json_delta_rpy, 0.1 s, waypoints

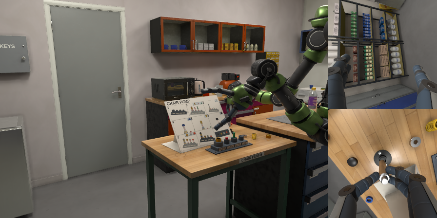R 582 -546 141, 0 0 -100, -54 84 0, 11, tips 0 -13 144, 12 15 146, -12 14 146. L 528 410 368, 87 37 -34, -31 -14 -94, 126, tips 0 75 145, 12 -74 147, -12 -74 147. Base. Camera 351 1280 537, 39 -90 -19, -92 -39 -2

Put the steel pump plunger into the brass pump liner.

{"right": {"position": {"x": -10.7, "y": 28.8, "z": 59.8}, "rotation": {"roll": 0.1, "pitch": 0.3, "yaw": 1.1}, "grip": 0.00, "thumb": {"thumb_x": 0.0, "thumb_y": 14.3, "thumb_z": -6.5}, "index": {"index_x": 0.0, "index_y": -11.2, "index_z": -3.8}, "middle": {"middle_x": 0.0, "middle_y": -12.8, "middle_z": -4.9}}, "left": {"position": {"x": -0.2, "y": 0.6, "z": -0.2}, "rotation": {"roll": -0.1, "pitch": 0.3, "yaw": 0.0}}}
